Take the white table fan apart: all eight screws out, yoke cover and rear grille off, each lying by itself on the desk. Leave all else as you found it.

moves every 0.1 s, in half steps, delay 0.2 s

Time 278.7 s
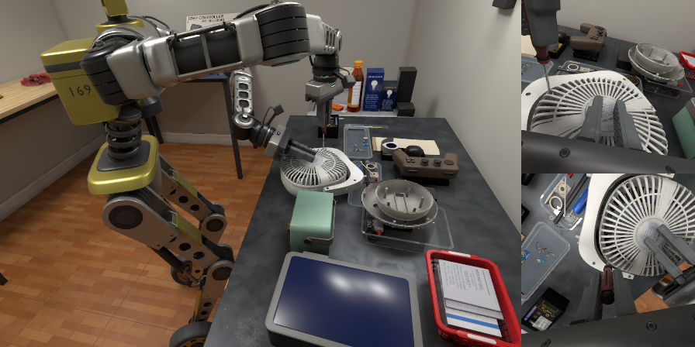C535 R537594439501600500435501424014e506523375 L528609420589538475473500404016e473561501

R500512497499376502500
R500512497499374502500
R501512496499374502500
R501512496499376502500
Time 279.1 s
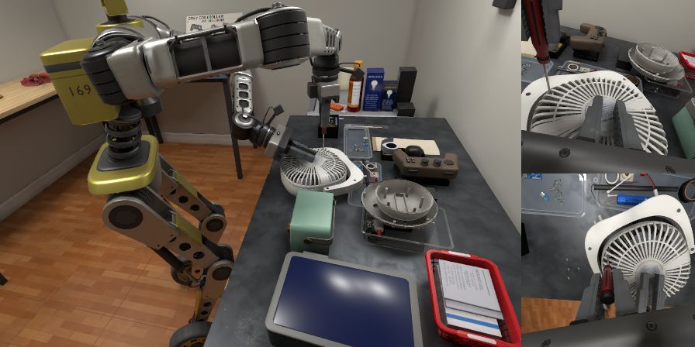C535 R537594439501600500518500402014e506524375 L528609420589538475473500404016e473561501

R501512498499376502500
R501512498499376502500
R501512498499376502500
R501512498499376502500e500506497
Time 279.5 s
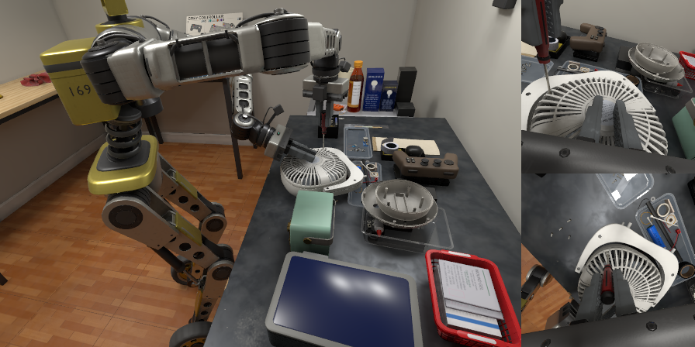C535 R537594438501600500588499453014e506526374 L528609420589538475473500404016e473561501

R501512498499374502500e500504500
R501512498499374502500
R500512500499376502500
R500512500499376502500
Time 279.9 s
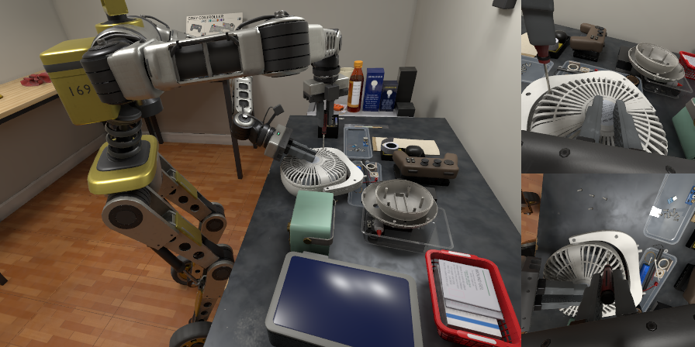C535 R537594438501600500592499540014e506526374 L528609420589538475473500404016e473561501

R500512500499376502500
R500512500498376503500
R500512500498376503500
R500510500499376502500
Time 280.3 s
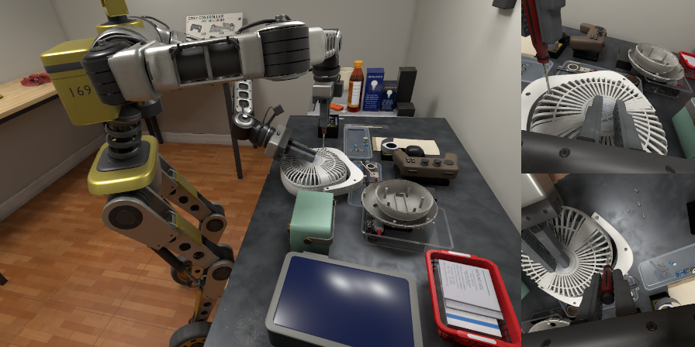C535 R537594438502600500526499596014e506528374 L527609420589538475473500404016e473562501

R500508500499392502500
R500504500500474503500e500496503
R501502498500564503500
R501500498500610503500
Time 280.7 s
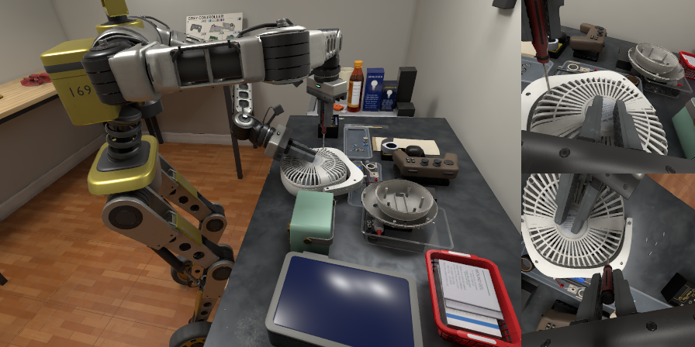C535 R537594439501600501445500584014e506529374 L528609420589538475473500404016e473562501

R501500498499620502500
R501500498499620502500
R501502498500620500500
R501502498502622501500
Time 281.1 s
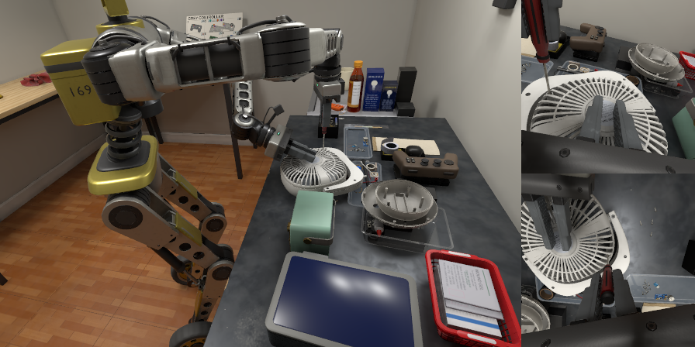C535 R537594439500600500507500600014e506528374 L528609420589538475473500404016e473561501

R501500498502622501500e500492500
R500500500500620500500
R500502500500620500500
R498502499500622500500
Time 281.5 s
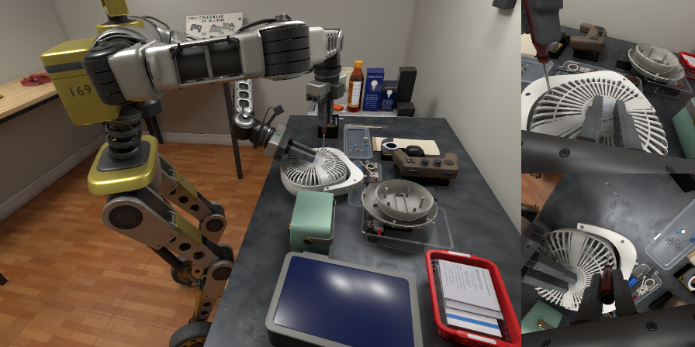C535 R537594438500600500582500557014e506527374 L528609420589538475473500404016e473561501

R500502500500622500500
R500502500500620500500e499490502
R500502500500620500500
R500500500500622500500
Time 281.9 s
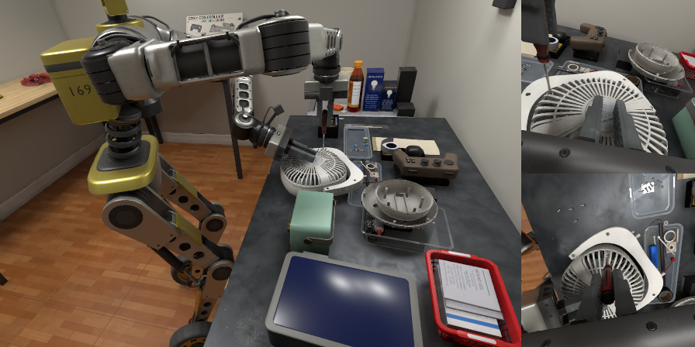C535 R537594438500600500596500472014e506526374 L528609420589538475473500404016e473561501

R502502501500622500500
R502502501500622500500e500488507
R502502501500620500500
R502502501500620500500
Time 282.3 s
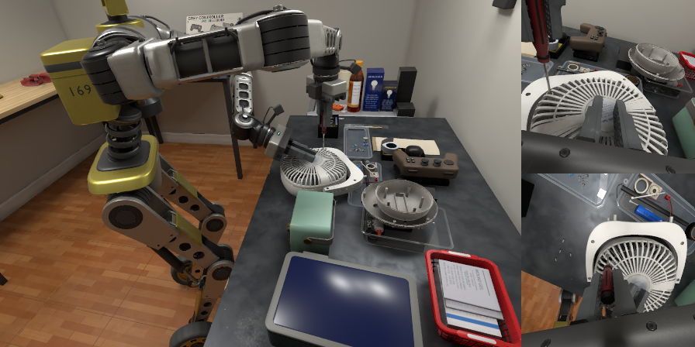C535 R537594438500600500538500407014e506524375 L528609420589538475473500404016e473561501

R502502501500622500500
R502500501500622500500
R503502500502622501500
R503504500502620501500
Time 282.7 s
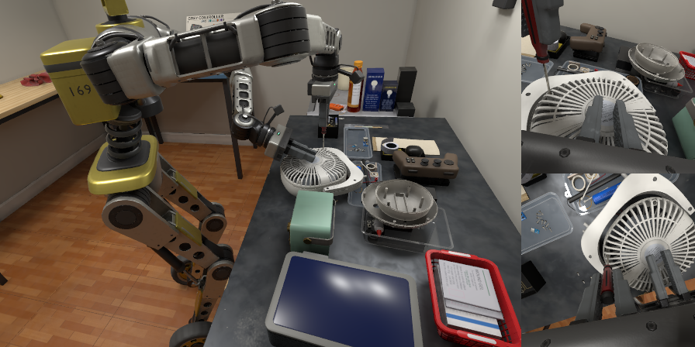C535 R537594439500600500451500413014e506522376 L528609420589538475473500404016e473561501

R503506500499612502500e497484508
R500508500499572502500
R498512499
hold
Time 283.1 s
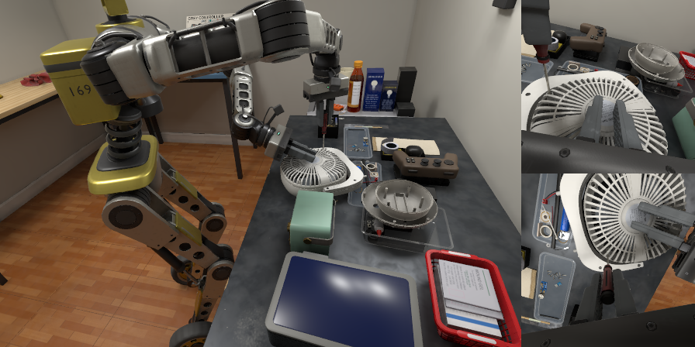C535 R537594439500600501402500481014e506520377 L528609420589538475473500404016e473561501

hold
R500512497499450502500
R498512499499400502500
R500512497499380502500
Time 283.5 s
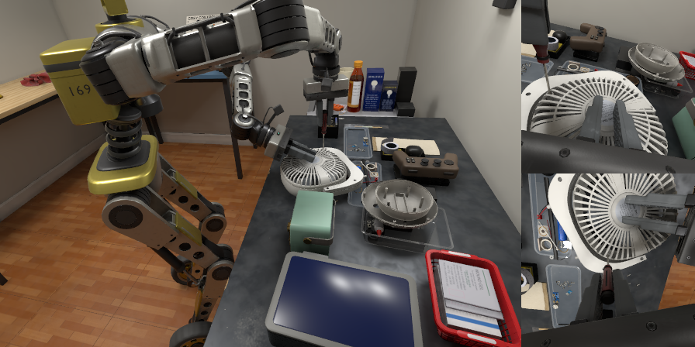C535 R537594439501600500400501493014e505519377 L528609420589538475473500404016e473561500

R500512497499378502500
R498512496499376502500
R500512497499374502500
R500512497499376502500
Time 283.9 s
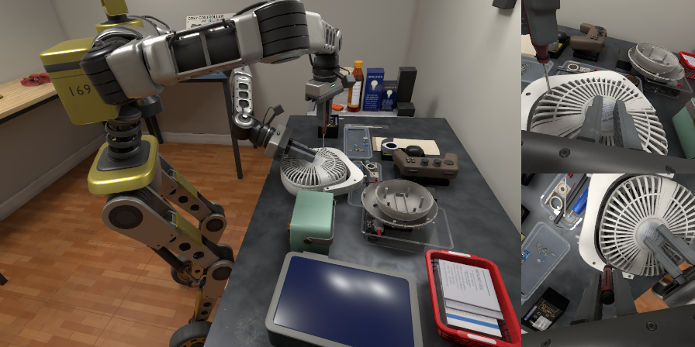C535 R537594439500600500434501424014e506522376 L528609420589538475473500404016e473561500

R500512497499376502500
R501512496499376502500
R501512496499376502500
R502512497499376502500e500506497
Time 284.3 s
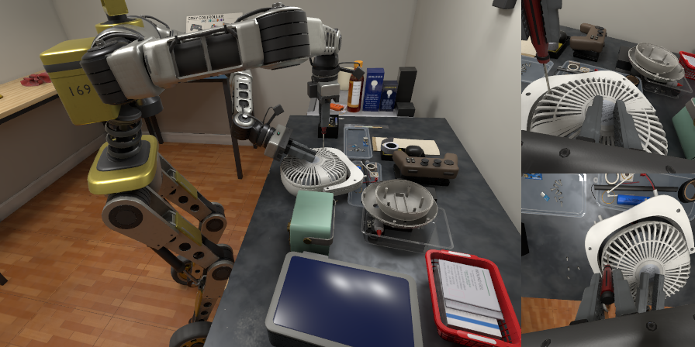C535 R536594439501600500518500402014e506524375 L528609420589538475473500404016e473561500

R501512498499374502500
R501512498499374502500
R501512498499376502500
R501512498499376502500
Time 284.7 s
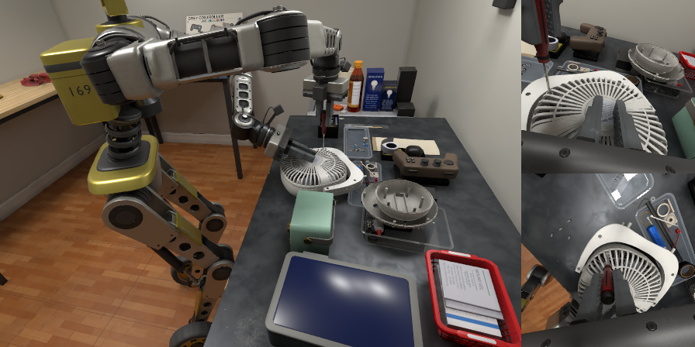C535 R537594438501600500588499453014e506525375 L527609420589538475473500404016e473561501

R501512498499376502500
R501512498499376502500
R501512498499376502500
R500512500499374502500
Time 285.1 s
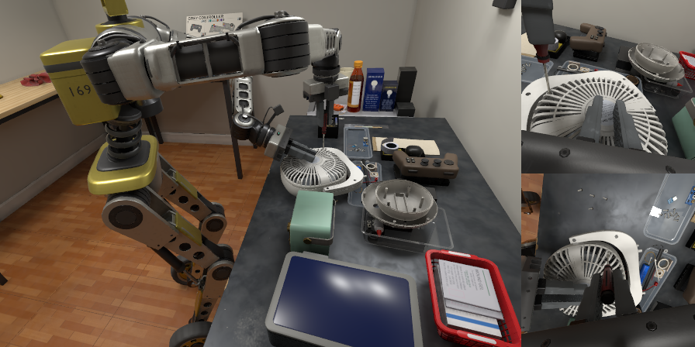C535 R537594438501600500592499540014e506527374 L528609420589538475473500404016e473561501

R500512500499374502500e502508504
R500512500499376502500e500504500
R500512500498376503500e501506506
R500510500498376503500
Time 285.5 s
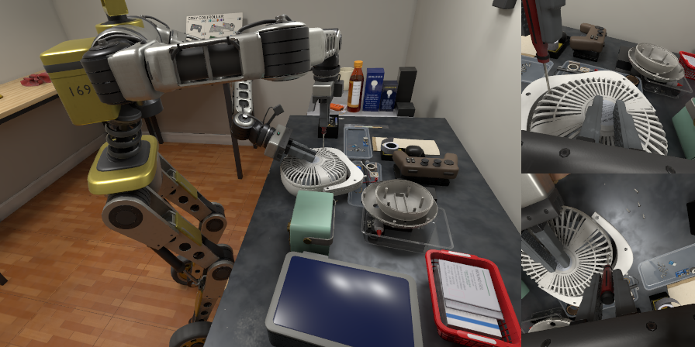C535 R537594439502600500526499597014e506528374 L528609420589538475473500404016e473561501

R500508500499392502500
R500504500500474503500
R501500498500564503500
R501500498500610503500
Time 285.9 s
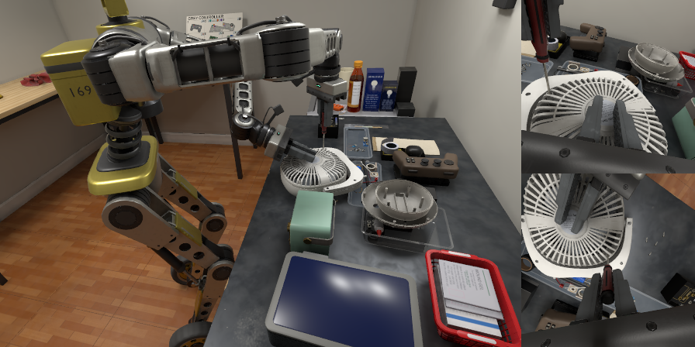C535 R537594439501600500445500583014e506529374 L528609420589538475473500404016e473562501

R501500498500620503500
R501502498500622500500e500492503
R500502500500622500500
R500500500502620501500
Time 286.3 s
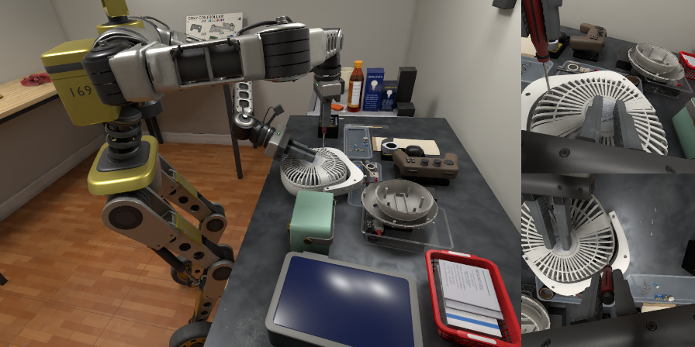C535 R537594439500600500506500600014e506528374 L528609420589538475473500404016e473562501

R501500498502620501500
R501502498502622501500e500492503
R500502500500622500500
R500500500500620500500
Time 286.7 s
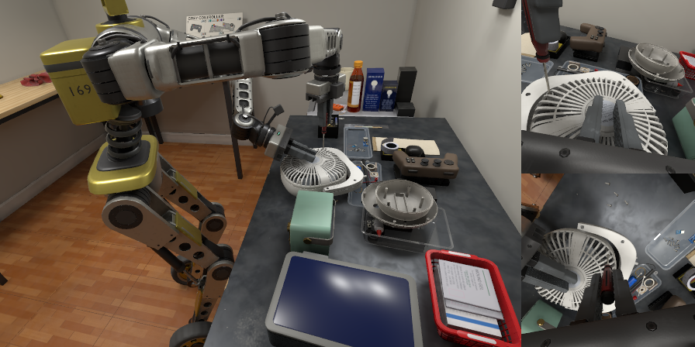C535 R537593438500600500582500558014e506527374 L528609420589538475473500404016e473561501

R500500500500620500500
R500502500502622501500
R500502500502622501500e501490506
R500502500500622500500
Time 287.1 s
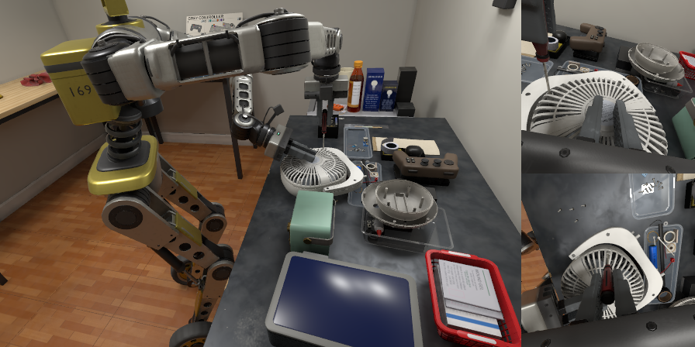C535 R537593438500600500596499472014e506525374 L528609420589538475473500404016e473561501

R500502503500620500500
R500502503500620500500
R502500501500622500500
R502500501500622500500
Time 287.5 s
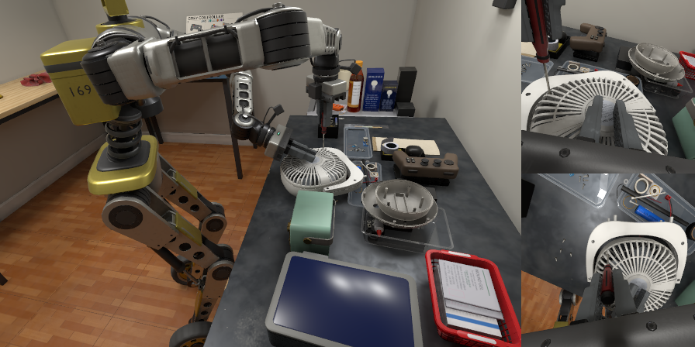C535 R537594439500600500538500408014e506524375 L528609420589538475473500404016e473561501

R502502501502620501500e500488507
R503502500502620501500
R503502500500622500500
R502504501499622502500
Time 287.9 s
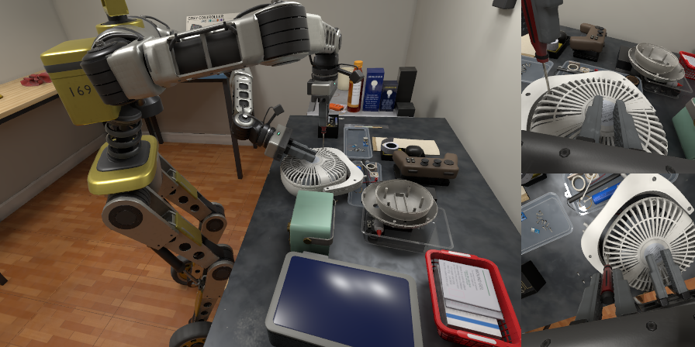C535 R537594439500600500452500412014e506522376 L528609420589538475473500404016e473561501

R502506501499614502500
R501510498500572500500
R500512497
R500512497500504503500
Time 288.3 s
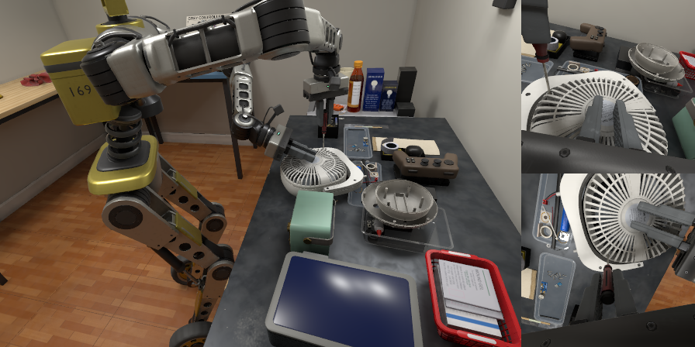C535 R537594439500600500402500481014e505520377 L528609420589538475473500404016e473561501

hold
hold
hold
R498512499499448502500
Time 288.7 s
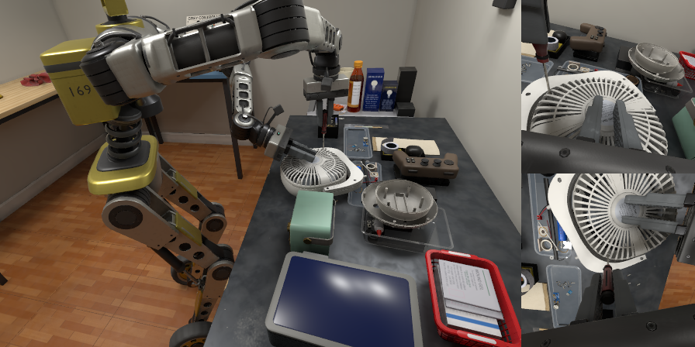C535 R537594439501600500400501494014e505519377 L528609420589538475473500404016e473561501

R498512499499398502500
R498512496499378502500
R498512496499378502500
R500512497499376502500e501508498
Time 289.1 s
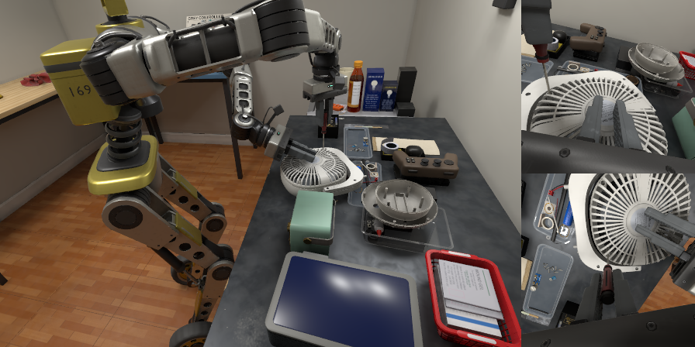C535 R537594439501600500409501459014e506520377 L528609420589538475473500404016e473561501

R500512497499376502500
R501512496499376502500
R501512496499376502500
R501512496499376502500
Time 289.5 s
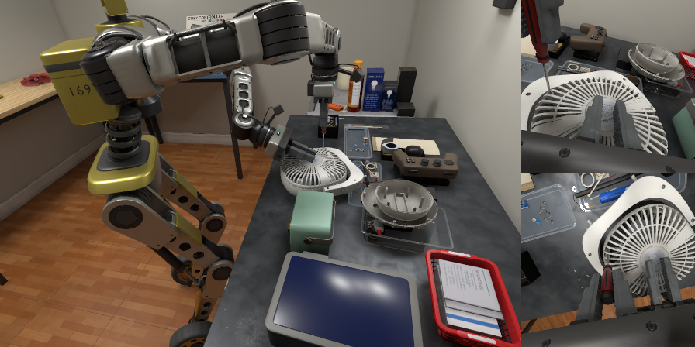C535 R536594439501600500485500401014e506522376 L528609420589538475473500404016e473561501

R502512497499376502500
R502512497499376502500
R502512497499376502500
R501512498499376502500
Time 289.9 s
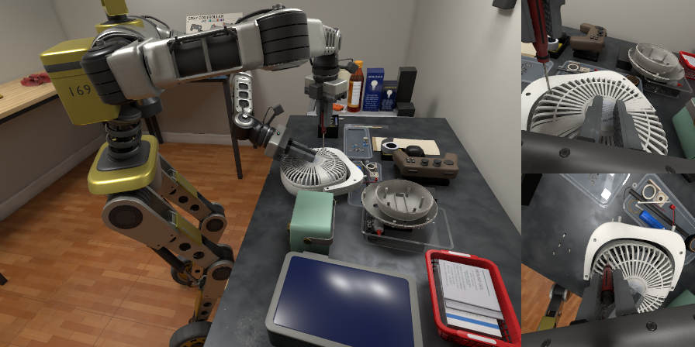C535 R537594438501600500568499426014e506524375 L528609420589538475473500404016e473561501

R501512498499374502500e500508497
R501512498499374502500e500506497
R501512498499376502500e500506497
R503512500499376502500
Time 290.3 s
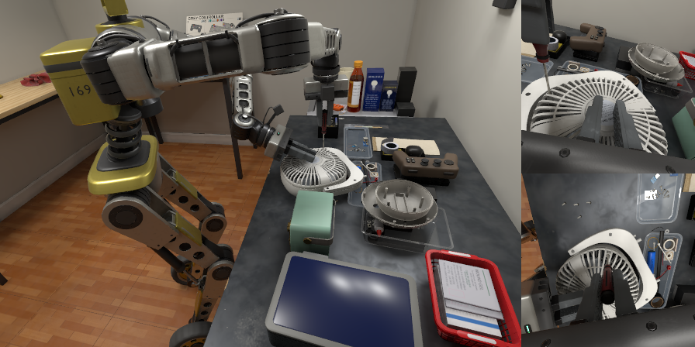C535 R537594438501600500600499507014e506526374 L528609420589538475473500404016e473561501

R503512500500376503500
R502512501500376503500
R500512500499376502500
R499512502499376502500
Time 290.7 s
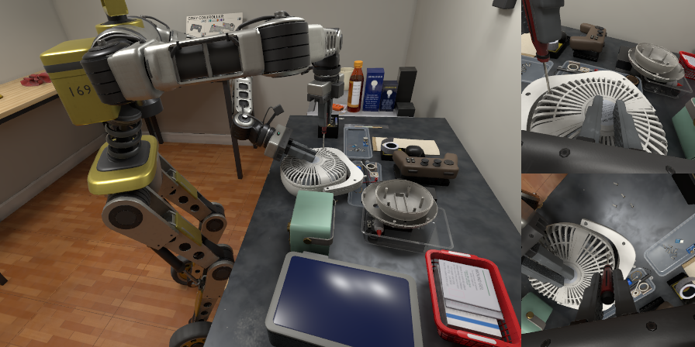C535 R537594438501600500557499582014e506527374 L527609420589538475473500404016e473561501

R500512500499374502500
R500510500499374502500
R500508500500392503500
R500504500500476503500e500496503
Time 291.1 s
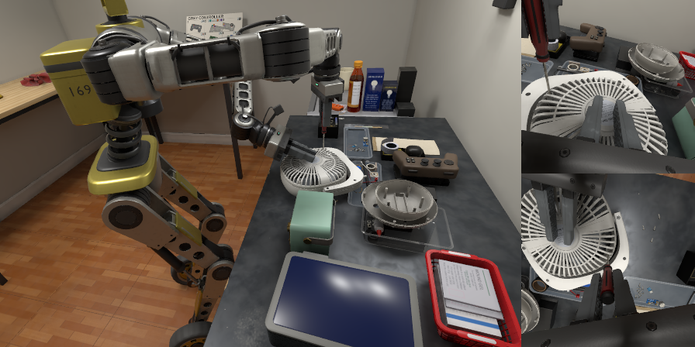C535 R537594439501600500471500596014e506528374 L528609420589538475473500404016e473561501

R501500498500566503500
R501500498499610502500
R501500498499618502500
R501500498502620501500
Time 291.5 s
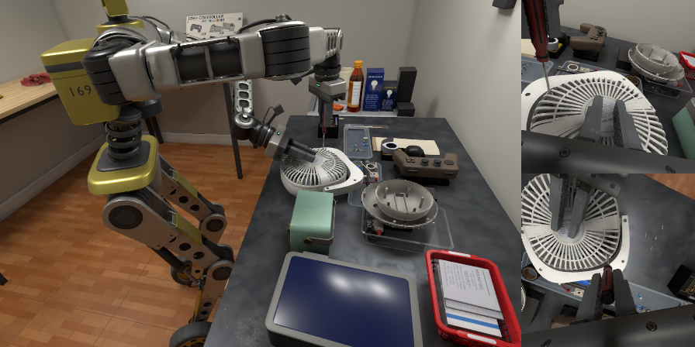C535 R537593439500600500473500596014e506528374 L528609420589538475473500404016e473561501

R501502498502622501500
R501502498500622500500
R500502500500620500500
R500500500500620500500e499488502
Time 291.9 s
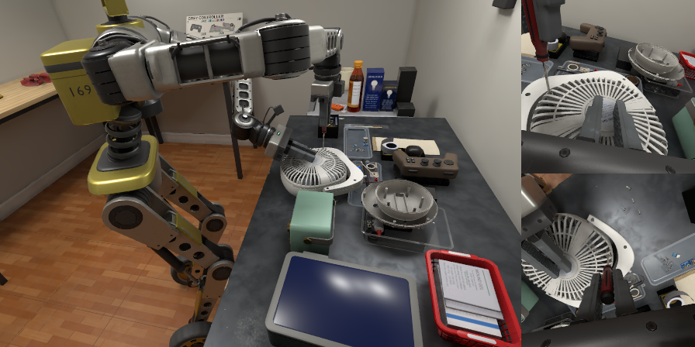C535 R537593438500600500558500581014e506527374 L528609420589538475473500404016e473561501

R500500500502622501500
R500502500502622501500
R501502498500622500500
R501502498500620500500
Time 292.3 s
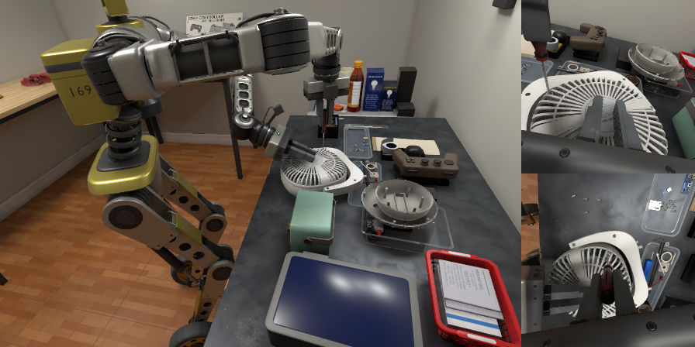C535 R537593439500600500600500505014e506526375 L528609420589538475473500404016e473562501

R499502502500620500500e499488504
R499502502500622500500
R502500501500622500500
R502500501500622500500
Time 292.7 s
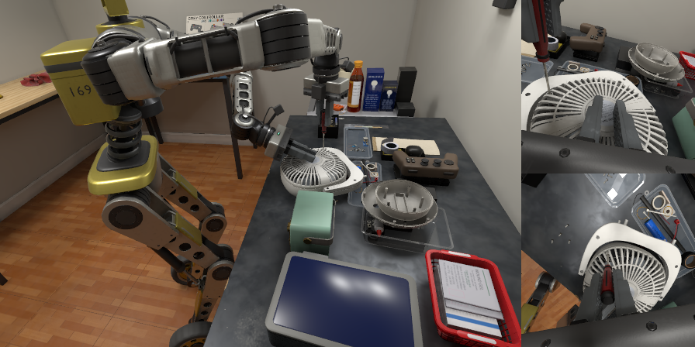C535 R537593438500600500567500425014e506524375 L528609420589538475473500404016e473561501

R502502501500620500500
R502502501502620501500
R502502501502622501500e500488507
R503502500500622500500
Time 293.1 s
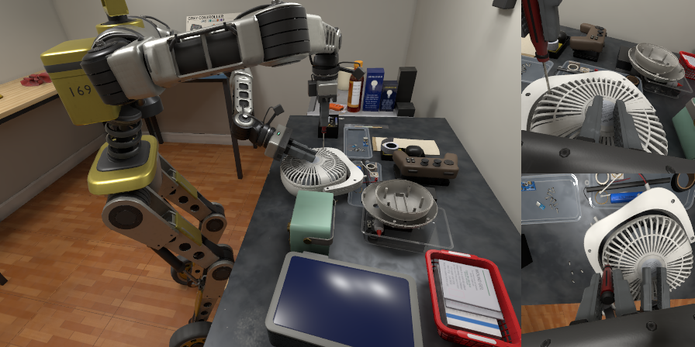C535 R537593439500600500483500401014e506522376 L528609420589538475473500404016e473561501

R502502501499620502500
R502504501499620502500
R503506500500614500500
R501508498500572500500
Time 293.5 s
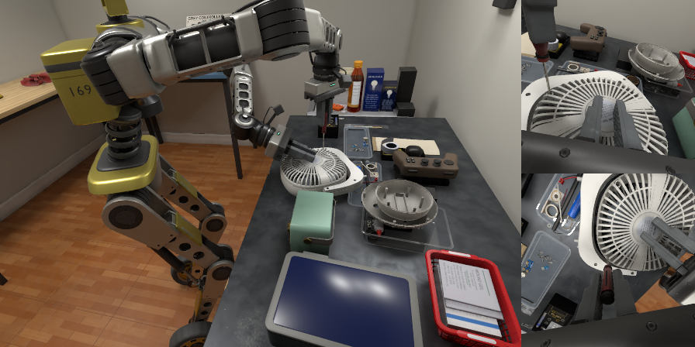C535 R537593439500600500413500452014e506520377 L528609420589538475473500404016e473561501

R500512497502526501500
R500512497500504503500
hold
hold
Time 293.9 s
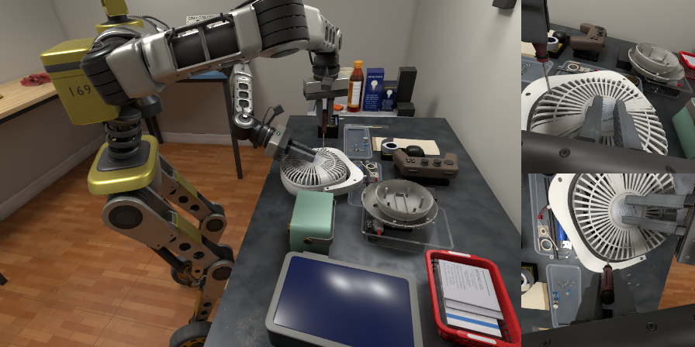C535 R537594439501600501400501493014e505519377 L528609420589538475473500404016e473561501

R498512499499450502500
R498512499499400502500
R497512498499378502500e501508498
R498512496499376502500e501508496
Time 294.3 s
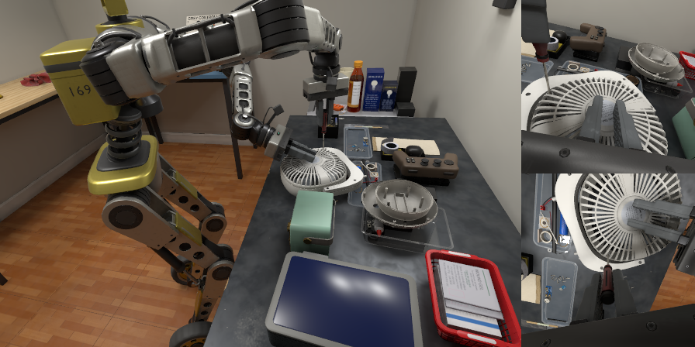C535 R537594439501600500405501470014e505519377 L528609420589538475473500404016e473561501

R498512496499376502500
R500512497499376502500
R500512497499376502500
R501512496499376502500
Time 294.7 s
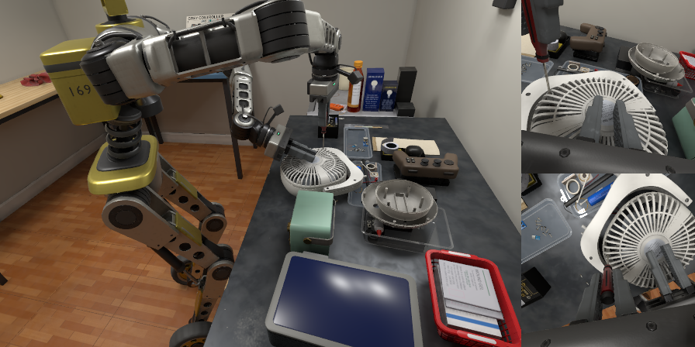C535 R536594439501600500463500407014e506521376 L528609420589538475473500404016e473561501

R501512496499376502500
R501512496499376502500
R502512497499376502500
R502512497499374502500
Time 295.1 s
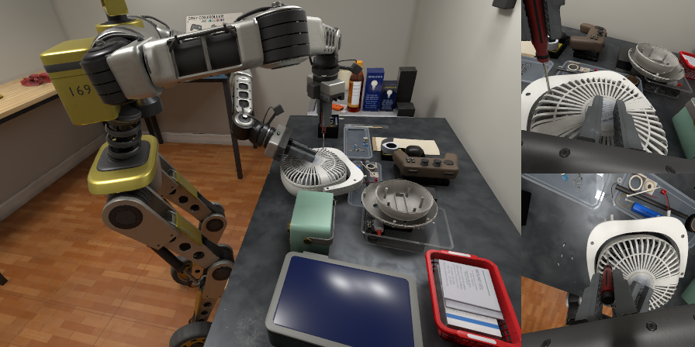C535 R536593438501600500550499413014e506523375 L528609420589538475473500404016e473561501

R501512498499374502500e500506497
R501512498499376502500
R501512498499376502500
R501512498499376502500
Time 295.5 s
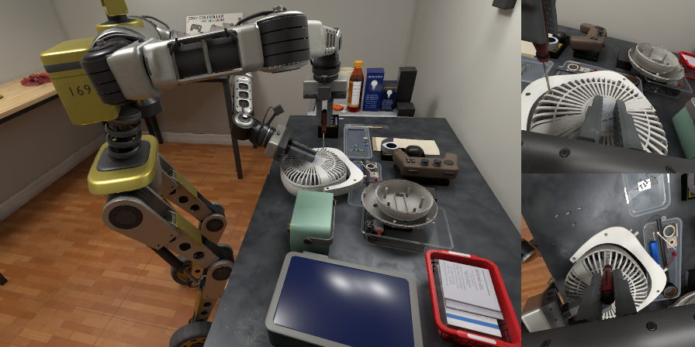C535 R537593438501600500599499485014e506525374 L528609420589538475473500404016e473561501

R501512498499376502500
R503512500499376502500
R502512501499376502500
R500512500499376502500
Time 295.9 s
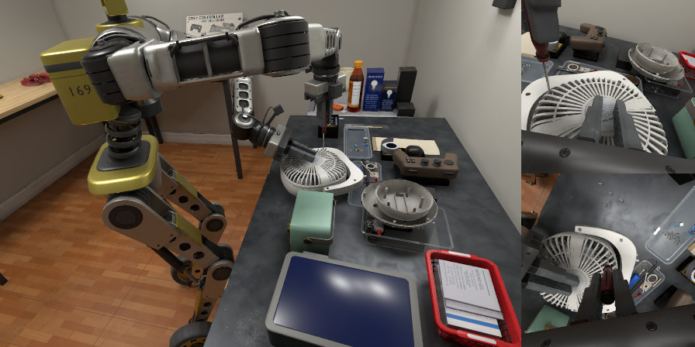C535 R537593438502600500574499568014e506526374 L528609420589538475473500404016e473561501

R500512500499374502500
R500512500499374502500e502508504
R500510500498376503500e501504506
R500508500499392502500e500504500
